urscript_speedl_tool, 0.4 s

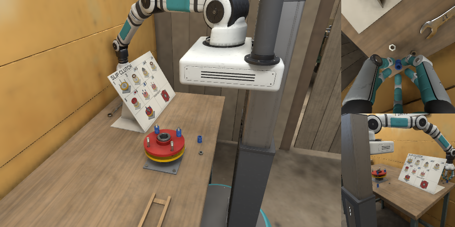R -299 540 1280, 1 100 -1, -96 1 27, 33, tips 0 -25 147, 24 -7 146, 14 20 146, -14 20 146, -24 -8 147. Base. Camera 591, -2 51 86, 100 4 0

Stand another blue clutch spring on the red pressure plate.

speedl(in_tool([-0.004, 0.012, 0.065, -0.01, 0.00, 0.04]), a=5)
rq_move(201)
set_thumb([0.000, 0.000, 0.000])
set_index([0.000, 0.000, 0.000])
set_middle([0.000, 0.000, 0.000])
set_ring([0.000, 0.000, 0.000])
set_little([0.000, 0.000, 0.000])
set_base([0.000, 0.000, 0.000])
